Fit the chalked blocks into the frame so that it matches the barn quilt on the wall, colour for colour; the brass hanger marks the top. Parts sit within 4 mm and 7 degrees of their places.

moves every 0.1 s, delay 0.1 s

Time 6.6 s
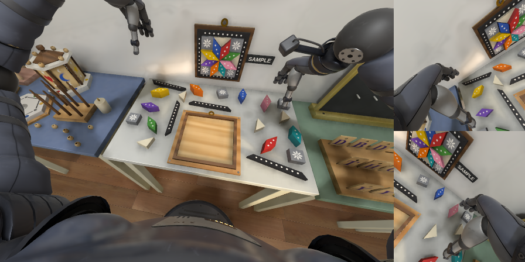C555 R567572339500600500515500599096t515488623i521606624m504606625r487607622l472604602e625557274 L459548369500600500485500401096t515512623i521394624m504394625r487393622l472396602e394540312

Ri501500500r500487501l500497502
Ri502500500m501500500r500460494l502476507
Rm502500500r502439468l506444494
Ri502500500m502500500r503448451l507438465
Rr502474452l505460454
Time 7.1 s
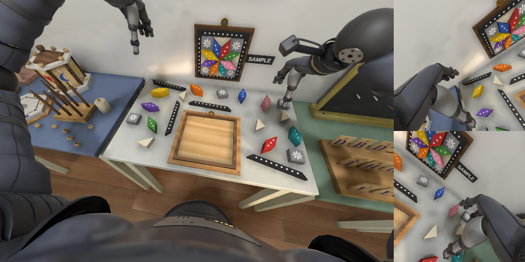C555 R567572339500600500515500599096t515488623i523605624m505606625r488554605l475563606e625557274 L459548369500600500485500401096t515512623i521394624m504394625r487393622l472396602e394540312

Rr501494473l502489463
Rl500500487
Rl501500497
Rr500500499l501500498 Lm500503500
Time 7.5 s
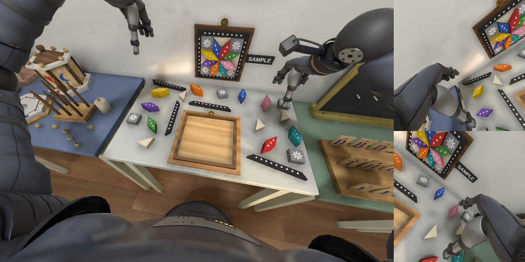C555 R567572339500600500515500599096t515488623i524605624m506606625r490540567l479538562e625557274 L459548369500600500485500401096t515512623i521394624m504394625r487393622l472396602e393540312

Rl501500498 Li498500500m500520498r500513502l500503502
Li496500500m500547483r500546492l502524507
Rl500501499 Li495500500m502556459r502562468l506556494
Lm502541454r503551450l507562465
Li498500500m502517466r502523453l505539452
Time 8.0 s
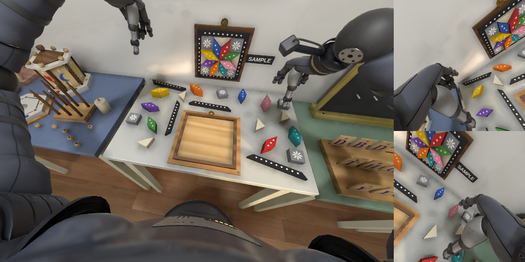C555 R567572339500600500515500599096t515488623i524605624m506606625r490540566l479538560e625557274 L459548369500600500485500401075t515512623i517395624m505448598r488449604l475437606e393540312

Lr501505474l501511465
Lr500500491l500498486
Rt500502501i500497501m500498500 Lt500499500i500502500r500499497l500499495
R496498502t500510501i500487501m500490500 L500501502t500490501i500510501m500500499l501500497
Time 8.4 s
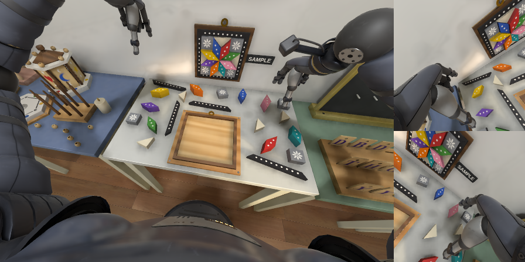C555 R567572339500600500515500599096t515488623i524605624m506606625r490540566l479539560e625557274 L459548369500600500485500401072t515512623i516395624m506456575r490460568l478461563e393540312

R491495505t500511501i500485501m500488500 L500503505500501500500t500488501i500511501
R482499511500501500500t500514501i500488500m500488500 L500506508t500485501i500515501
R473506516500502500500t500512500i500490500m500488500 L500508510500502500500t500487500i500514500
R466514520500502500500t500513500i500489500m500488500 L500513514501502500500t499487500i499513500
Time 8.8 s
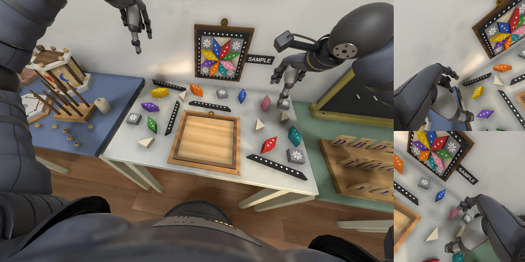C555 R563571342500600500515500599079t515499624i524591626m506595625r490540566l479539560e622557279 L459549371500600500484500401053t515500624i516407625m506456574r490460566l479461560e394540312

R463519522500502500500t500512500i500489500m500488500 L501520518501503500500t499487500i499512500
R461522523500502500500t500512500i500489500m500488500 L501527521502503500500t500487500i500512500
R460523524500502500500t500510500i500495500m500489500 L501532523502503499500t500490500i500511500
R460525523501502500500t500502500i500495500m500495500 L501535525502504499500t500492500i500505500
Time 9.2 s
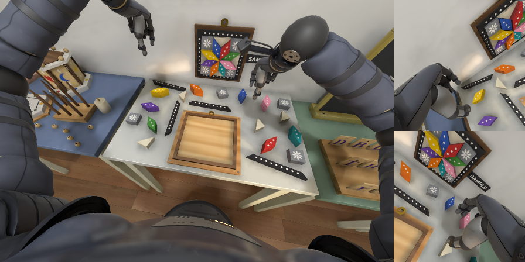C555 R546580352500600499519501598047t515516625i524576626m506578625r490540566l479539560e606561294 L459558379500600502480501402027t515483624i515425625m506457574r490460566l479461560e394546313

R461526523501502500500t500502500m500496500e468507521 L501537527502504499500t500498500i500503500
R462527522501502500500t500501500i500497500 L502539527502504500500t501498500
R463527522501502500500t499500500i500499500m500499500 L502540527503504500500i500504499
R464529521500502500500t500503499i500498499m500498499 L501541527503505499500t501500500i500501500e505517502
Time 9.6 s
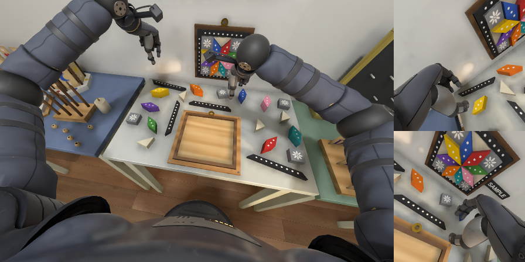C555 R529591362501600500522500598039t515519625i524573626m506573625r490540566l479539560e592565303 L460574391501600504474504404020t515478624i515429625m506457574r490460566l479461560e397554314

R465530521500502501500t500502500i500500499m501500500 L501543527503505499500t500497500i500503500e507517503
R473531516i500501500 L501544526503504499500t500499500i500499500e509518504
R484532509501501500500m500501500 L501545525502504499500e510517504
R493527504 L501542520503503499500
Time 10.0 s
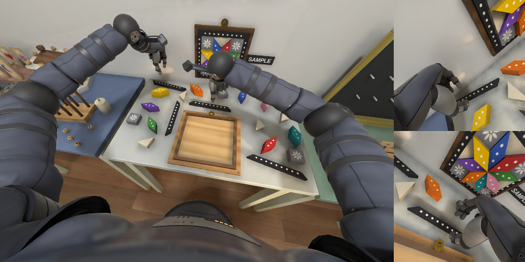C556 R517604370500600499524501597037t515521624i524573625m507573625r490540566l479539560e580570306 L461593402503600507468507406017t515476624i515431625m506457574r490460566l479461560e401561316

R498521501 L501540513503502499500
R500512500 L501533508
L500525506501501500500
L501514504
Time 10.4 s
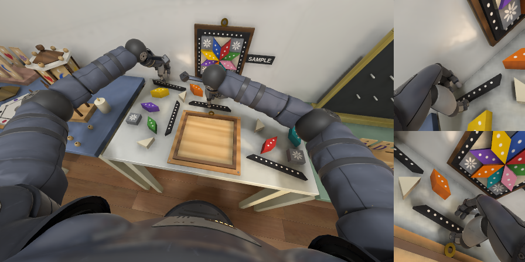C555 R515612370500600500524500597037t515521625i524573625m506573625r490540566l479539560e579573306 L461609408504600509465510407018t515477624i515430625m506457574r490460566l479461560e403567316

hold
hold
L500499500
R500500500t500502500i500498500m500499500 L500500500t500498500
R500505500t500506500i500495500m500496500 L500506500t500495500i500503500
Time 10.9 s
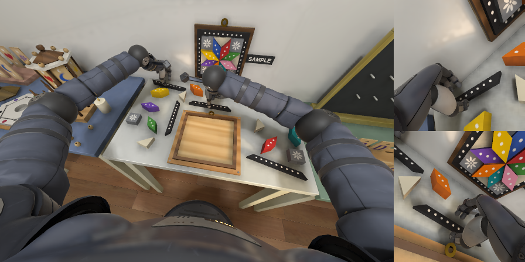C555 R515612370500600500524500597037t515521625i524573625m506573625r490540566l479539560e579573306 L461611409504599510464510407018t515477624i515430625m506457574r490460566l479461560e404568316

R500512500i500495500 L500513500
R500513500t500505500i500495500m500496501 L500515500t500495500
R500510500t500505500i500495500m500496500 L500512500t499496500i499503500
R500506500t500504500i500495500m500495500 L500507500t499496500i499503500
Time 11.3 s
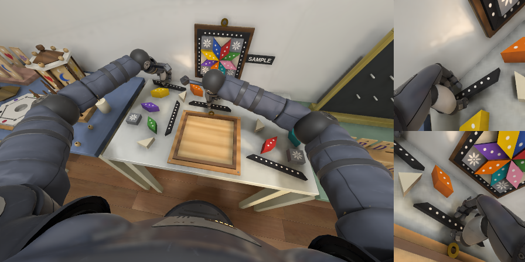C555 R515616371500600500524500597027t515526625i524568625m506569625r490540566l479539560e579575305 L461615409504599510464510407012t515472624i516432625m506457574r490460566l479461560e404570316

Rt500504500i500494500m500495500 Lt500496500i500503500
Rt500504500i500494500m500495500 Lt500496500i500504500
Rt500505500i500494500m500495500 Lt500496500i500504500
Rt500500499i500499500m500495500 Lt500499500i500501500
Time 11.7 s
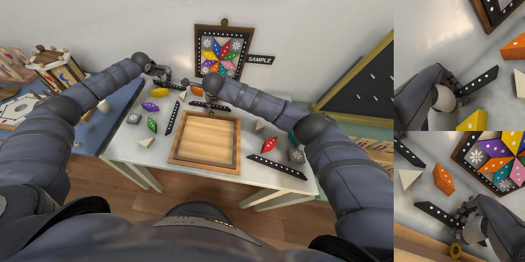C555 R515617371500600500524500597017t515530625i524562626m506563625r490540566l479539560e579576305 L461617409504599510464510407006t515467625i515435625m506457574r490460566l479461560e404571316

Rt500503499i499497499m500499500 Lt501495498i501505498m500500499r500500499l500500499
Rt500509497i499495498m500498498r500501498l500500499 Lt501490496i502509497m500500497r500500497l500500497
Rt501515496i499493498m500497498r500500497l500500497 Lt501487496i502512497l501500497
Rt501516496i499493498m500495498l501500497 Lt501488496i501510497m500500497r500500497
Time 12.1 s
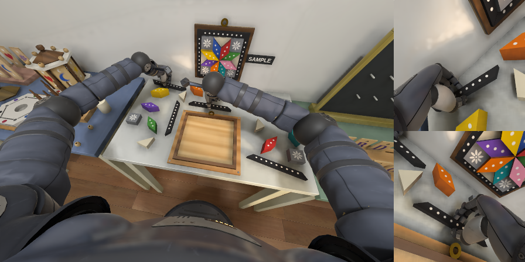C555 R515617371500600500524500597016t515531624i524560626m506562625r490540565l479539560e579576305 L461617409504599510464510407005t515466624i516436625m506456572r490460564l479461558e404571316

Rm500494498r500500497 Li501511497m500500497r500500497l501499497
Rt502513496i499492497r500500497l501501497 Lm500500497
R500493499m499493497 Lm500500497r500500497
R500483499r500500497 Lm500500497r500500497l500500498
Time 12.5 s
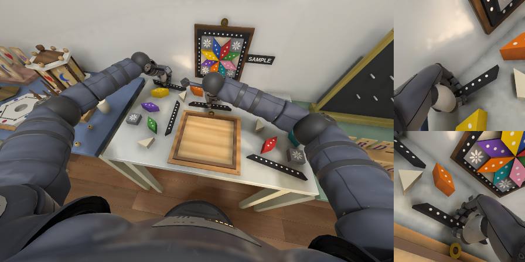C555 R515617371500600500524500597015t515532624i524561626m507562625r490540562l479540556e579576305 L461617409504599510464510407004t515466624i515437625m506456569r490460561l479460555e404571316

R501471499500499500500i498493498r500501497l500500498
R501463497500498500500e504480505 Lm500500497r500499497l500500498
R503467492500492500500m500494498r500501497l500500498
R506480484500485500500
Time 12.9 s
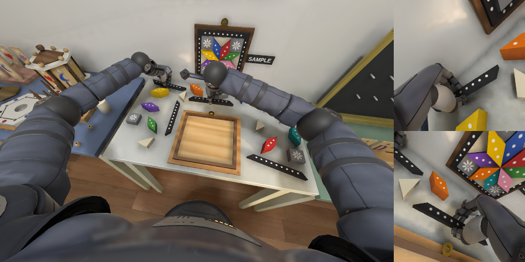C556 R516604370500600501522499598015t515532624i524561626m506562625r490541559l479540553e582569306 L461617409504599510464510407004t515466624i515437625m506456565r490459558l479460553e404571316

R509491479500481500500 Lm500499498r500499499l500499499
R509494478500480501500r500501499l500501499
R508496478500480501500
R508498478500480500500 Lr499499499l500499499
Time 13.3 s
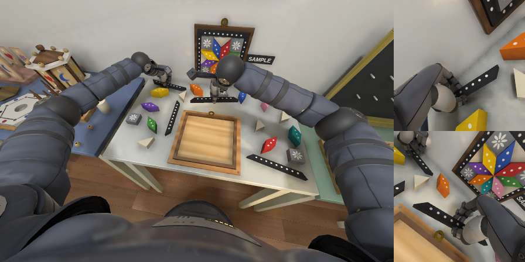C555 R519600362500600501498499600015t515532624i524561626m506562625r490541557l479540552e590569302 L461617409504599510464510407005t515466624i515437625m506455563r490458557l478459552e404571316

R508498479500480500500m500494497r499501499l500501499
R509498479500480500500e526497484
R509499479500480500500
R508499478500480500500
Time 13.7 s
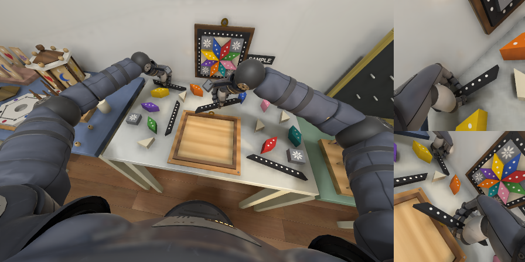C555 R522599352500600501465499594015t515532624i524561626m506562625r490542556l478542551e604569294 L461617409504599510464510407005t515466624i515437625m506455563r490458556l478458551e404571316

R508499478500480501500
R508500479500480501500
R509500479499480500500
R509500479500481500500
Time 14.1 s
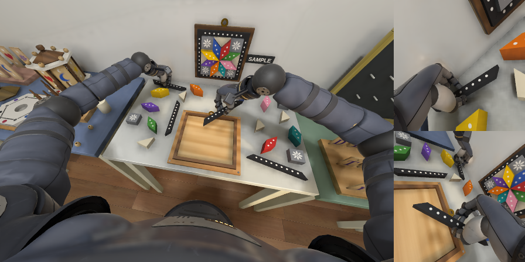C555 R525599344499600501443498582015t515532624i524561626m506562625r490542556l478542551e611569288 L461617409504599510464510407005t515466624i515437625m506455563r489458556l478458551e404571316

R508501479500480500500
R508502478500480500500
R508502478499480501500
R508503479499480501500
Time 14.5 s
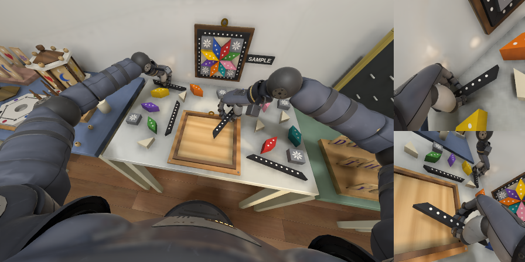C555 R529600334498600501419498559015t515532624i524561626m506562625r490542556l478542551e618569280 L461617409504599510464510407005t515466624i515437625m506455563r489458556l478458551e404571316

R508504479500480500500
R508506479500480500500
R507510482500483500500
R506517486500487500500
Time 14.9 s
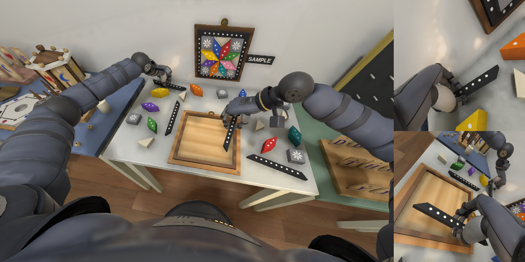C555 R533602325498600500406498533015t515532624i524561626m506562625r490542556l478542551e622570275 L461617409504599510464510407005t515466624i515437625m506455563r489458556l478458551e404571316

R504521491500492500500
R502521496499496500500
R500515499499499500500
hold
